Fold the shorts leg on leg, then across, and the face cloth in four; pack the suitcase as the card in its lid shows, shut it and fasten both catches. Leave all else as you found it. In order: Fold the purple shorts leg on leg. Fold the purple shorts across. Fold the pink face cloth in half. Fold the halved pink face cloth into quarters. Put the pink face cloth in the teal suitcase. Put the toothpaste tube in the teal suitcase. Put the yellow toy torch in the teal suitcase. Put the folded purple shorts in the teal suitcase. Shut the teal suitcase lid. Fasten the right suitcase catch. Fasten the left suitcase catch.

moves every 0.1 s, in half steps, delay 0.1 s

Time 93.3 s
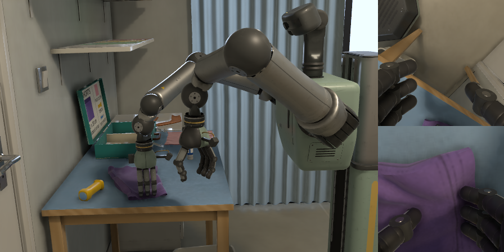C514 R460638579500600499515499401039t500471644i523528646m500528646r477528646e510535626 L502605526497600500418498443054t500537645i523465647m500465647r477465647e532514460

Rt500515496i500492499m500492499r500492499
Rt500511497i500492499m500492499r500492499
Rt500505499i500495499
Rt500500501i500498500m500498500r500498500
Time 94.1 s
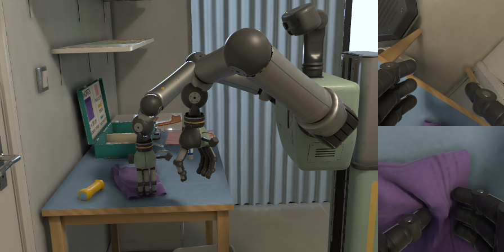C514 R459639579500600499515500401025t500478644i523523646m500522645r477522645e510535626 L502605526497600500418498443054t500537645i523465647m500465647r477465647e532514460

Ri500502501m500504502r500503502
R504504503
Rt500498501m500502501r500501501
Rt500502500i500499500m500500501r500499500
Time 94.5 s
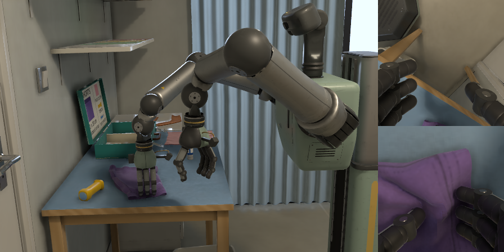C514 R459638579500600499515500401033t500473645i523525647m500524646r477524647e510535627 L502605526497600500418498443054t500537645i523465647m500465647r477465647e532514460

Rt500513496i500494498m500494498r500494498
Rt500523492i500488497m500489497r500488497
Rt500526489i500486496m500486496r500486496
Rt500520491i500488497m500488497r500487497
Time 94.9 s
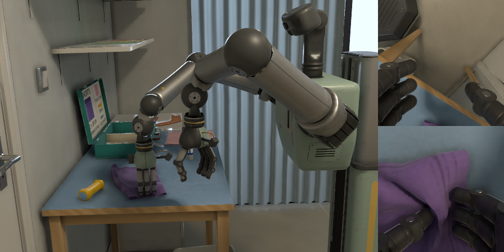C514 R460639579500600499515499401013t500486641i523518645m500517644r477517645e510535627 L502605526497600500418498443054t500537645i523465647m500465647r477465647e532514460

R503502504t500509497m500492499r500492499
Rt500500502i500498501m500496500r500497500
Rt500496504i500501502m500497501r500500501
Ri500502502m500498500r500501501
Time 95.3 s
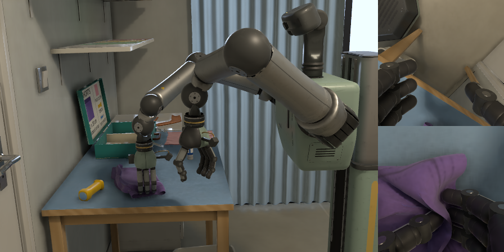C514 R460639579500600500515500401002t500494639i523511644m500513645r477510644e510535627 L502605526497600500418498443054t500537645i523465647m500465647r477465647e532514460

Rt500495503i500503502m500500501r500503502
Rt500493503i500504502m500502501r500504502
Rt500492504i500505502m500503502r500505502
Rt500495502i500503501m500501501r500503501
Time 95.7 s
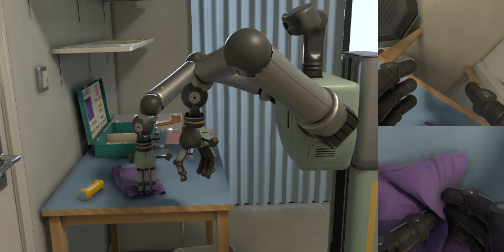C514 R460638579500600500515500401007t500488643i523512645m500513645r477512646e510535627 L502605526497600500418498443054t500537645i523465647m500465647r477465647e532514460

R503504504t500496502i500502501m500501501r500502501
Rt500499501i500500501m500499501r500499501
Rt500505499i500499500m500498500r500498500
Rt500514494i500494498m500493497r500493497
Rt500519491i500490497m500490496r500490496
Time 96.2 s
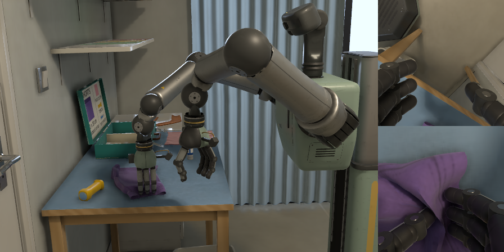C514 R460638579500600500515500401009t500486644i523513646m500513646r477513646e511535627 L502605526497600500418498443054t500537645i523465647m500465647r477465647e532514460

Rt500519490i500489496m500489496r500489496
Ri500492497
Rt500520488i500491496m500485494r500490496
Rm500484494
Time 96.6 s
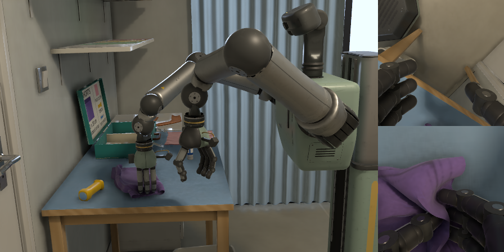C514 R460638580500600500515500401001t500494641i523505643m500513646r477505643e511535627 L502605526497600500418498443054t500537645i523465647m500465647r477465647e532514460

Rt500521487i500493497m500483494r500492497
Rt500521487i500494498
Rm500481493
Rt500521487i500495498r500495498
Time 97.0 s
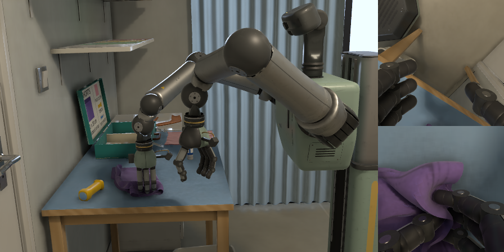C514 R459638580500600500515500401000t500496641i523501642m500514646r477500642e511535627 L502605527497600500418498443054t500537645i523465647m500465647r477465647e532514460

Ri500495498
hold
Ri500495498
Rm500479492
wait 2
R504498503
R504492503502500500500
R504484503504500501500t500521487r500496498
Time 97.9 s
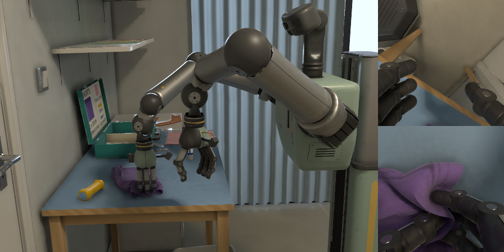C514 R460638580500600500515500401000t500498641i523499642m500515647r477498641e511535627 L502605526497600500418498443054t500537645i523465647m500465647r477465647e532514460

R504478503504500501500i500496498m500477491r500496498
R501474504504500501500i500496498r500496498
R501472506m500475490
R501472508504500501500t500517488r500497499
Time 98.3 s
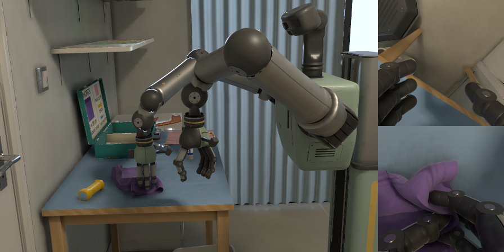C514 R460633581500600503515503401000t500502639i523497641m500517648r477496640e511532626 L502605526497600500418498443054t500537645i523465647m500465647r477465647e532514460

R501474510i500497499r500497499
R499476510502500498500
R501478510502500498500i500497499
R499480510t500516489
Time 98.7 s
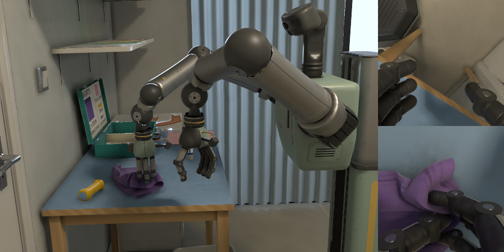C514 R459628583500600504515504401000t500503639i523496641m500517649r477494640e513529626 L502605526497600500418498443054t500537645i523465647m500465647r477465647e532514460

R501482508m500473489
R501490506
Rt500516489r500498500
hold
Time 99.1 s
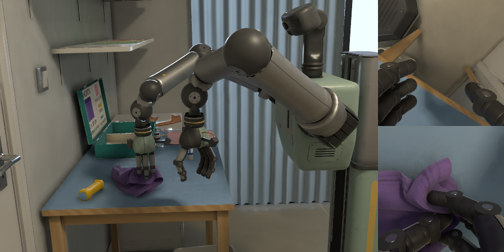C514 R459625584500600505515505401000t500503639i523495641m500517649r477494640e513528626 L502605526497600500418498443054t500537645i523465647m500465647r477465647e532514460

R502498500
Rt500516489i500497499
Rm500472489
hold
R502502498t500516489r500498499
R503508496498500502500
R503514496t500517489m500471488
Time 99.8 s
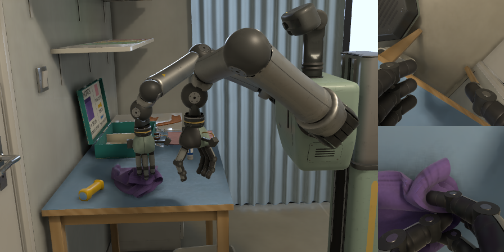C514 R459626584500600505515505401000t500504639i523494641m500517649r477493640e513528626 L502605527497600500418498443054t500537645i523465647m500465647r477465647e532514460

R504516497496500499500i500497499
R503518494496500499500e496510497
R503520494496500499500t500517488r500498499
R505518495
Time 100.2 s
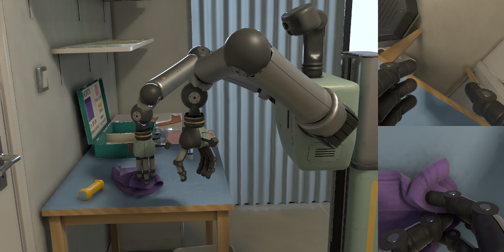C514 R459630583500600502515502401000t500504639i523493641m500518650r477492640e513530627 L502605527497600500418498443054t500537645i523465647m500465647r477465647e532514460

R505520495498500502500
R505520495498500502500
R504518497498500500500
R504518497i500498499
